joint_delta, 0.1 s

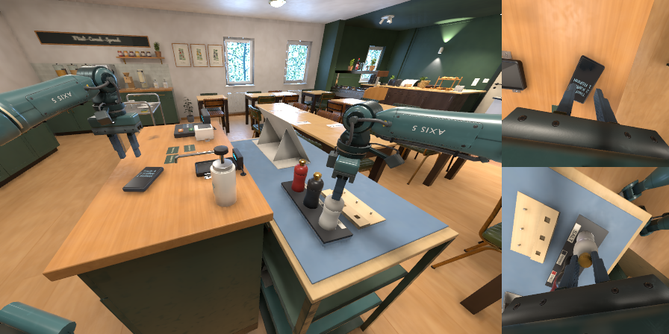R joints 110 27 -105 80 -72 88 160, 528 -140 1009, 0 0 -100, -94 35 0, 24. L joints 118 58 -107 60 -81 103 -156, 504 500 1074, 1 -1 -100, -41 91 -1, 34. Torso joints 356. Base. Camera 117 19 1308, 84 18 -51, 21 -98 0

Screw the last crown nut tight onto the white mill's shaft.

R500499500500499500500511 B500500500
